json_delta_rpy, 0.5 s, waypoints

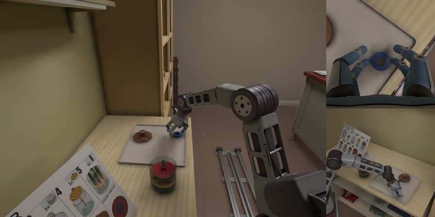R 941 -153 34, 41 -10 -91, -22 -97 0, 59, tips 18 -38 147, 18 37 147, -18 37 147, -18 -37 147. Base. Camera 271 539 626, 68 -60 -42, -67 -74 -3

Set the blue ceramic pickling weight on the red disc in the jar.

{"arm": {"position": {"x": 0.2, "y": 0.0, "z": -4.3}, "thumb": {"thumb_x": 0.0, "thumb_y": -0.2, "thumb_z": 0.0}, "index": {"index_x": 0.0, "index_y": 0.3, "index_z": 0.0}, "middle": {"middle_x": 0.0, "middle_y": -5.0, "middle_z": 2.0}, "ring": {"ring_x": 0.0, "ring_y": 5.0, "ring_z": 2.0}}}
